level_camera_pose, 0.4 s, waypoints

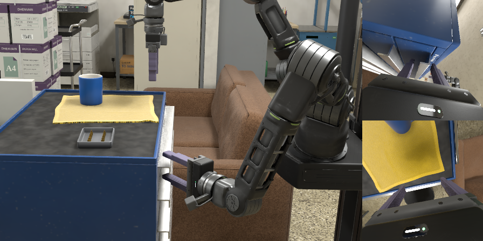R -87 348 1653, 0 100 0, 0 0 100, 110. L -22 500 1202, -67 -1 74, 0 -100 0, 53. Camera 563, 1 30 95, 100 -2 0
R478587663500600500500500600110 L494625550433499574500400500053

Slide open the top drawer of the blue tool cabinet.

L494625551433500574500400500013
